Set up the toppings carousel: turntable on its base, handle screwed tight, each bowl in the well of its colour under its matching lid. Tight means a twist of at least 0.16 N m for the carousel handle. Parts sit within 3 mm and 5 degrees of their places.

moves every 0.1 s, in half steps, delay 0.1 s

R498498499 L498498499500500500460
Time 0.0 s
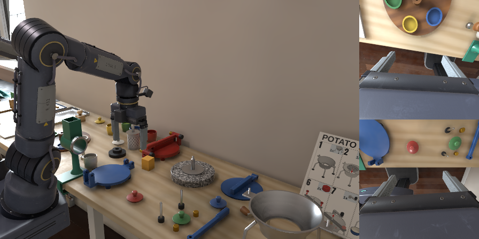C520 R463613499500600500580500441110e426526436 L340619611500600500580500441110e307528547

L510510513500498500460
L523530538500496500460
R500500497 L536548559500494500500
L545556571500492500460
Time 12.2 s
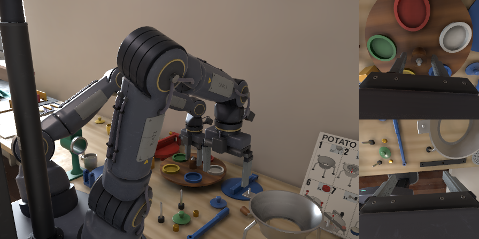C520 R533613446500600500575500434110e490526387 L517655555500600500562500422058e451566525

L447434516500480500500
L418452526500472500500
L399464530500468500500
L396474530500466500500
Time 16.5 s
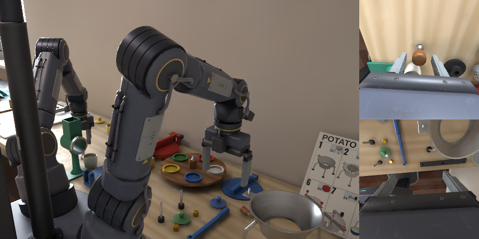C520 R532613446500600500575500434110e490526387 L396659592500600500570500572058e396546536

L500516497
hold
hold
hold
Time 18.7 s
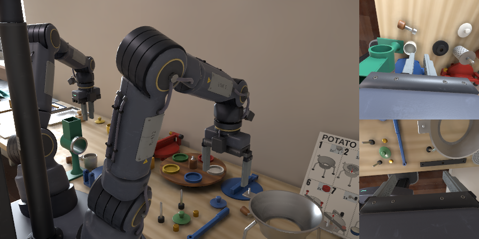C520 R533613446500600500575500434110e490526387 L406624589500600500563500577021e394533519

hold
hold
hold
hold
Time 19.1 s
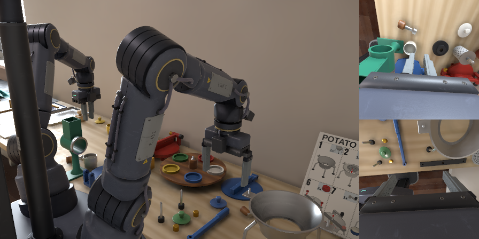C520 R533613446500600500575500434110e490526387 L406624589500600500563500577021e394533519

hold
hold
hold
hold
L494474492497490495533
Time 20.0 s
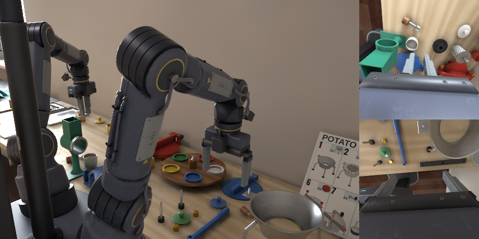C520 R533613446500600500575500434110e490526387 L401617586510599494552500586032e388531516

L445490472488472480500
L447494473490472478500
L445496475491472477500
L447498476494472476500
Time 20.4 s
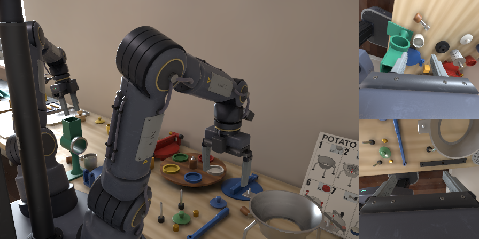C520 R533613446500600500575500434110e490526387 L389615581527596490533500595054e382531514

L450504476494470476500
L460518479497472476500
L468534486497472476500
L481546492498472477500
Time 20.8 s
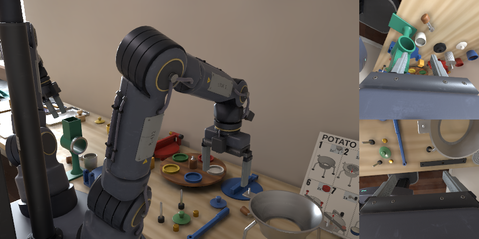C520 R532613446500600500575500434110e490526387 L380618576546589495512500599054e379532515

L488554495499472476500
L494556498502472476500
L496554499502472476500
L499554502504472477500
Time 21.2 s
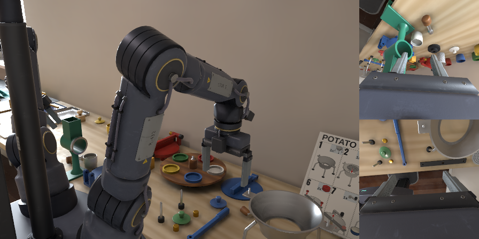C520 R532613446500600500575500434110e490526387 L377629576561579506490500600054e376537522

L499556502505472478500
L500562503505470478500
L500562503506470477500
L500564503508472478500
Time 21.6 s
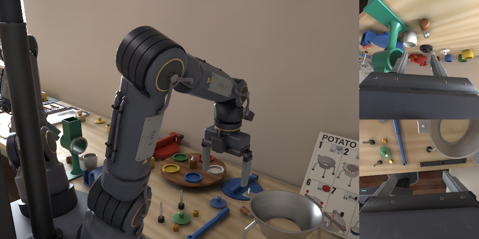C520 R532613446500600500575500434110e490526387 L377641577570569520472500596054e373542527

L499562504510474479500
L500554503509478484500
L500540500507484488500
L500522500
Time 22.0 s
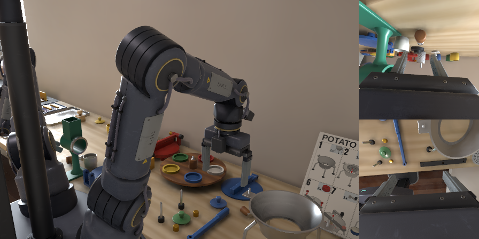C520 R532613447500600500575500434110e490526387 L377655578574555540453500588054e365555537

L498506499501496498500
hold
hold
L517520504
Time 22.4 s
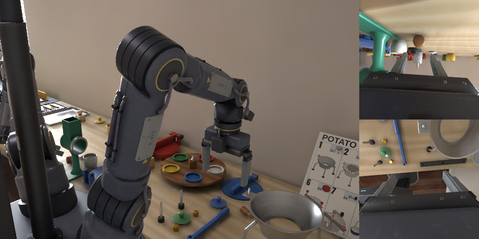C520 R532613446500600500575500434110e490526387 L377657578574553542450500587054e365556537

L532542511500498500500
L535550514
L531544513500498500467
L525536511
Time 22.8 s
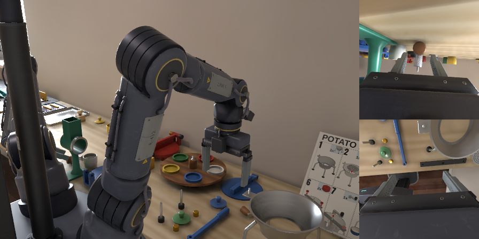C520 R532613446500600500575500434110e490526387 L383666581573553543449500586054e365563542

L516524509
L507514504
hold
L500498497
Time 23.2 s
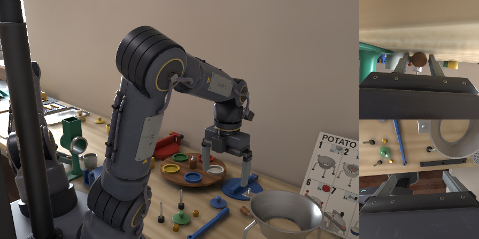C520 R532613447500600500575500434110e490526387 L386671583573553543449500586033e366566544

hold
hold
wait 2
L500466497
L500432497499504502500
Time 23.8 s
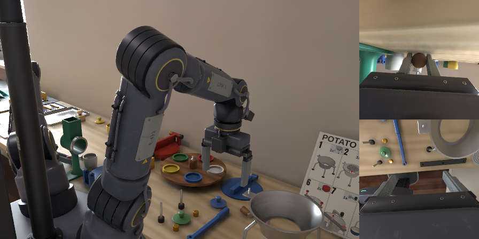C520 R532613447500600500575500434110e490526387 L386670583573553543449500586032e366563543

L501410496496512507500
L501402493494520513500
L504392493491526516500
L505390491492528519500
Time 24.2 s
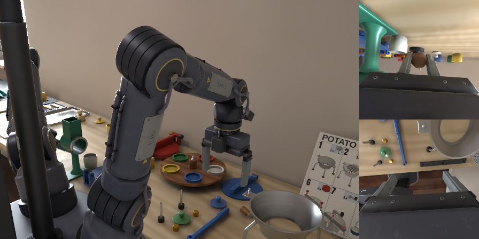C520 R532613446500600500575500434110e490526387 L386651582573560534458500591032e372546532

L509392489492530522500
L513394490495530522500
L521400491495530522500
L528404492495530522500
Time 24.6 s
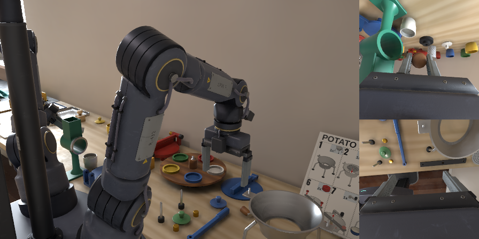C520 R532613446500600500575500434110e490526387 L389628580567572515479500598032e377534517

L541410495496532523500
L552424497499530523500
L567440498501532524500
L578460500502532523500
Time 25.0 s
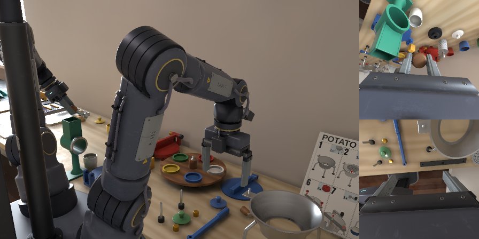C520 R532613446500600500575500434110e490526387 L398610580555584499502500600032e379529509

L584478503503530521500
L588490501503530521500
L588498498506530521500
L589502496508530522500
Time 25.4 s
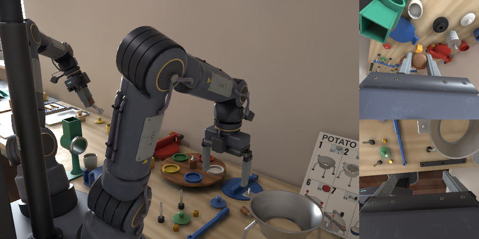C520 R533613446500600500575500434110e490526387 L417606580539592490525500597032e385530512

L586506494509530521500e551504517
L586508491509530521500
L584508490510530519500
L586506488512530520500
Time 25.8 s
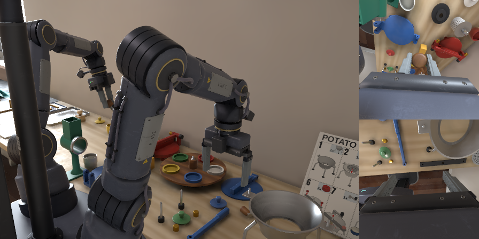C520 R533613446500600500575500434110e490526387 L436607579521597489546500589032e397531516

L585508485513530519500
L588508482514530517500
L585508483514530517500
L586506481517530517500
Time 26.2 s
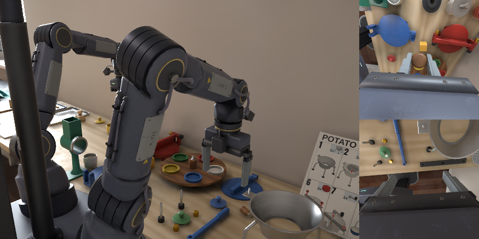C520 R533613446500600500575500434110e490526387 L455609577505600496565500576032e409533517

L589508478518530515500
L587508474517530514500
L587508474518530513500
L590508471519530511500
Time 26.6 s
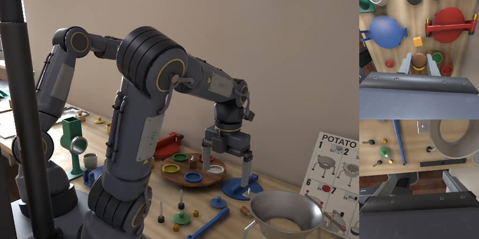C520 R533613446500600500575500434110e490526387 L474611572493599509580500559032e424536514

L592508465521530512500
L592510462522530511500
L596512458522530508500
L595516455520530507500
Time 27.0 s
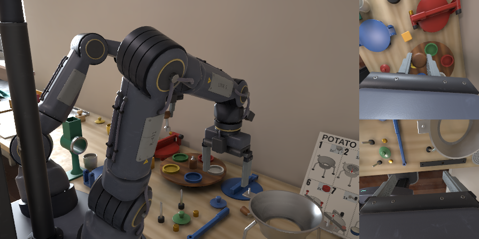C520 R533613446500600500575500434110e490526387 L492613566489596524591500542032e435539510

L593526458520528507500
L586536463520526504500
L560544475516522503500
L533546489512516502500
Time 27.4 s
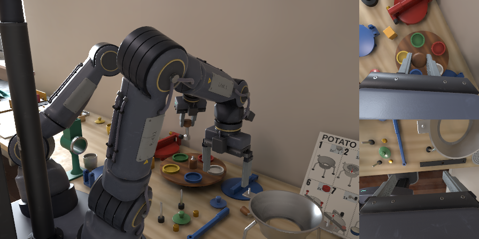C520 R533613446500600500575500434110e490526387 L515621556491590542598500520032e451547500

L510528498506508500500
hold
hold
hold
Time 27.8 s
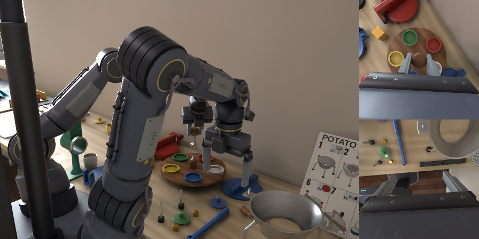C520 R533613446500600500575500434110e490526387 L517626555493588546599500515032e453548500

hold
hold
L496498502
L493498502
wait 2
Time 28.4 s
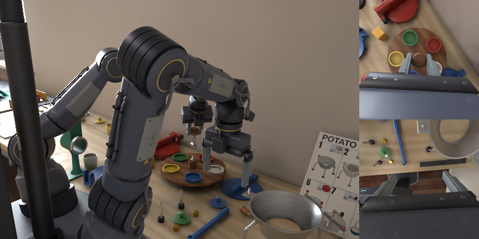C520 R533613446500600500575500434110e490526387 L517626556493588546599500515032e452548500

hold
L499526502
L497550503
L497550503
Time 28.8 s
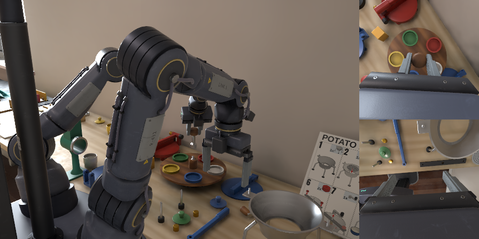C520 R533613446500600500575500434110e490526387 L517630556493589546599500515032e454550500

L497534500
L497524497
L498520499
L497512500
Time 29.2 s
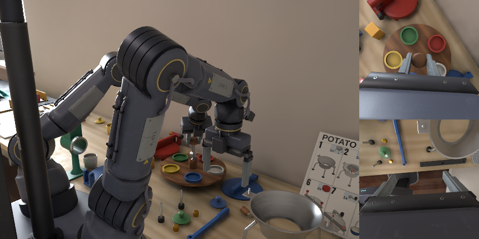C520 R533613446500600500575500434110e490526387 L517637556493588546599500515032e456552500

hold
hold
L499504502500516500500
L500504500500530500500
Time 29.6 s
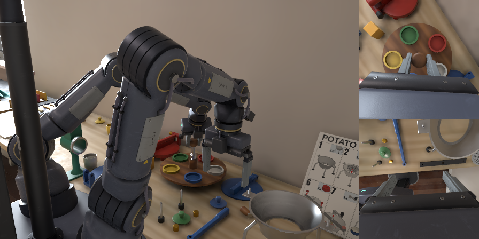C520 R533613446500600500575500434110e490526387 L517638556495588547599500511032e455551501

L500504500500534500500
L499504502500534500500
L499504502500536500500
L497504500500536500500
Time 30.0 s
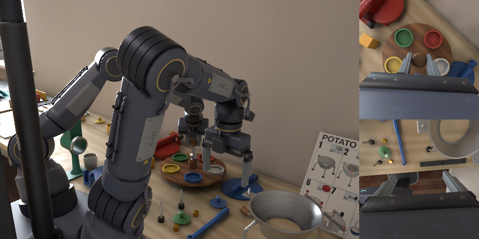C520 R533613446500600500575500434110e490526387 L517638556506588547599500488032e451548502

L497504500500536500500
L497504500499536502514
L497504500499536502500
L497504500500532500500
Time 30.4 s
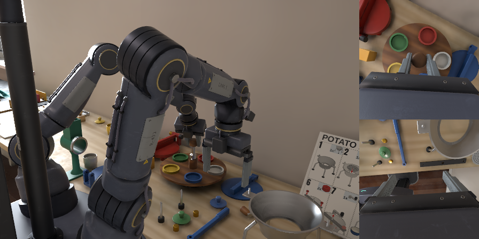C520 R533613446500600500575500434110e490526387 L518638556518588544593500463032e446545505

L497504500500520500500
L497500500500508500500
L498496499
hold
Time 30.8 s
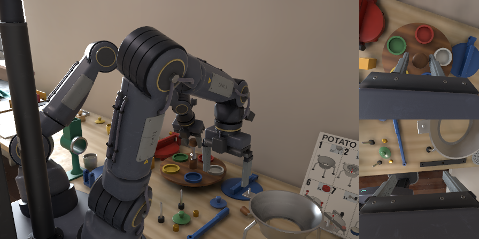C520 R533613446500600500575500434110e490526387 L518638556523588541587500452046e443544508

hold
hold
L497500497491500505500
L497502497482500509500
L496502499477500512500
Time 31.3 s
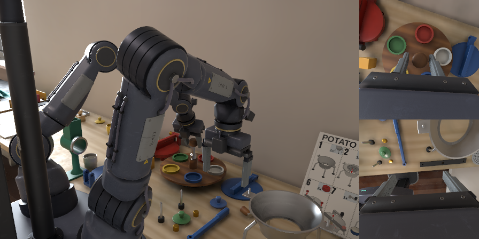C520 R533613446500600500575500434110e490526387 L518638556522589539587500451046e442544510

L496502499474500515500
L497500497473500517500
L497502495472500515500
L497500495473500514500
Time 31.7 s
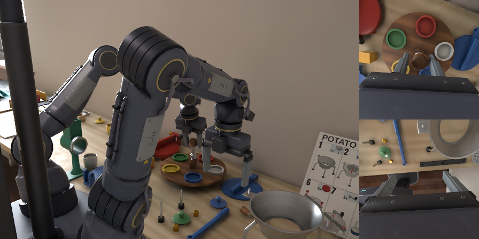C520 R533613446500600500575500434110e490526387 L517639556512597522588500452046e443550517

L495500496474500512500
L495500496478500510500
L497500497485500508500
L496498499
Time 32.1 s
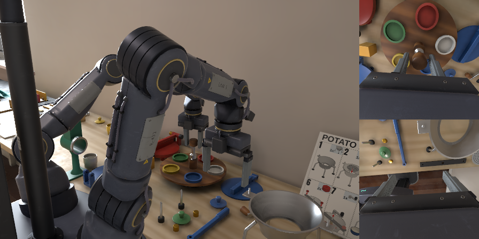C520 R533613446500600500575500434110e490526387 L517639555502600503588499452046e446558523

L496498499499500502500
hold
hold
L500498500
hold
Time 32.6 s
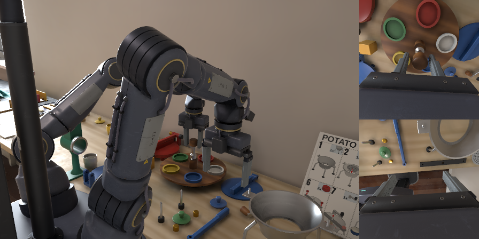C520 R533613446500600500575500434110e490526387 L517639555500600500588500452046e447560524

hold
L500498497
L500498497500476500500
L500500497500434500500
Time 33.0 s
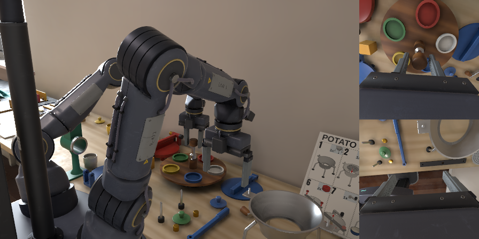C520 R533613446500600500575500434110e490526387 L517639555500600500588500452046e448560524

L498500499500404500500
L497498500500394500500
L497498500500390500500e508500491
L497498500500390500500
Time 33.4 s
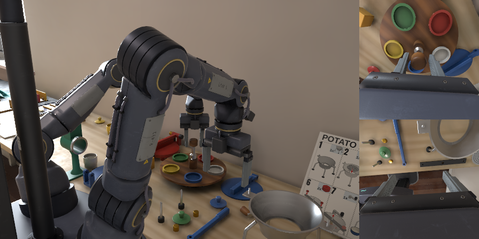C520 R533613446500600500575500434110e490526387 L517639554500600500598500522046e450559520

L497498500500394500500
L498498499500394500500
L498500499500392500500
L498498499500390500500
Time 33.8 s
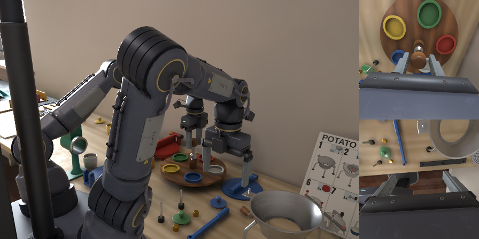C520 R533613446500600500575500434110e490526387 L517639554500600500561501579046e452559518

L497498500501402498500
L497498500501424498500
L496498499500452500500
hold
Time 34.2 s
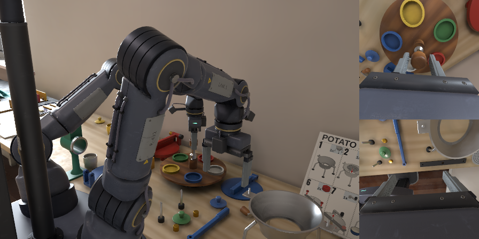C520 R533613446500600500575500434110e490526387 L518639554500600500495500600046e454558514

L498500499500496500500
hold
L497498500500500500475
hold
hold
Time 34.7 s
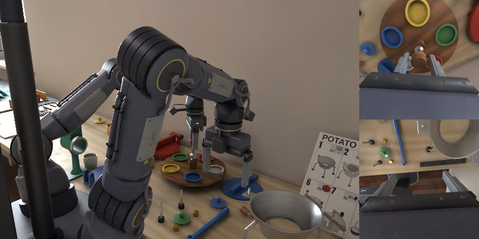C520 R533613446500600500575500434110e490526387 L517639555500600500486500599046e454559514

hold
hold
hold
L497498500500526500500
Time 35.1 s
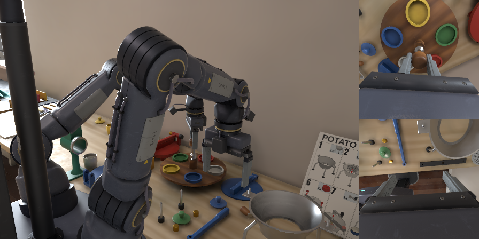C520 R533613446500600500575500434110e490526387 L517639554500600500486500599032e454559514

L497498500500568500500
L497498500501598498500
L497498500501608498500
L499500502500612500500
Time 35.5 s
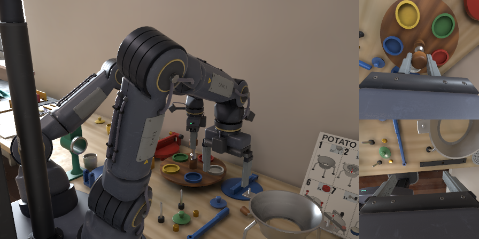C520 R533613446500600500575500434110e490526387 L517639554500600500538500593032e452559516

L497500503500612500500
L497500503501610498500
L497500503501610498500
L499500504501612498500
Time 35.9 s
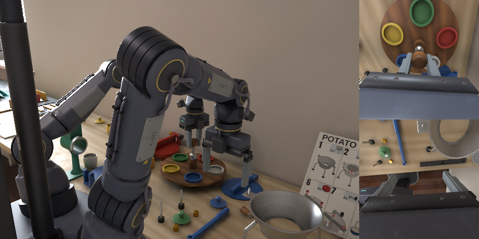C520 R533613446500600500575500434110e490526387 L517639554500600500594500535032e450559520

L500500503500610497500
L500500503500610497500
L500500503501610498500
L500500503500612497500
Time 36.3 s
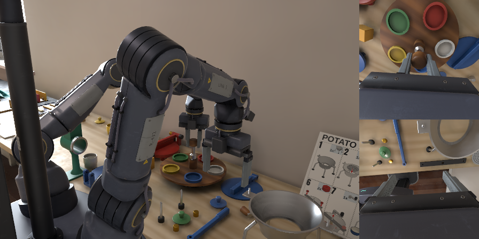C520 R533613446500600500575500434110e490526387 L517639554499600500589500455032e448561524

L502500504500610497500
L503500503500610497500e489514522
L503500503500610497500
L503500503500610497500
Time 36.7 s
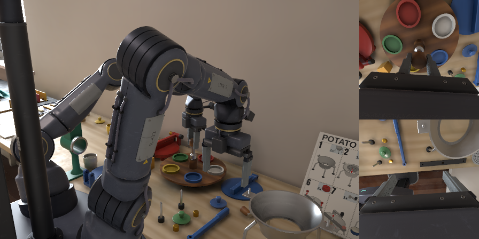C520 R533613446500600500575500434110e490526387 L517639554499600500528500404032e446563528

L502500501500612497500
L502500501498610499500
L503500500498610499500
L503500500498610499500
